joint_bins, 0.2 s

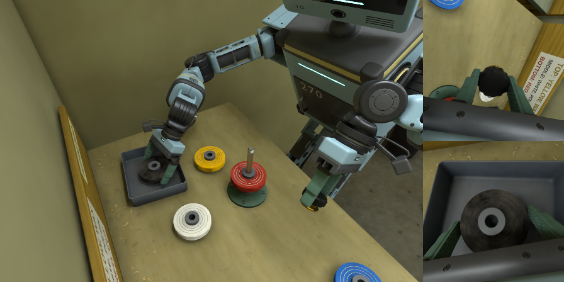R joints 99 30 -72 86 -136 72 53, 692 -159 26, 61 4 -80, 5 -100 -1, 110. L joints 151 58 -102 118 -96 81 150, 531 278 228, 54 3 -84, 84 -1 54, 44. Torso joints 386. Camera 864 425 675, -41 -61 -68, -81 58 -3

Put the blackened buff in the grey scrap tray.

131 129 129 130 130 132 128 255 128 128 128 128 128 128 128 78 128
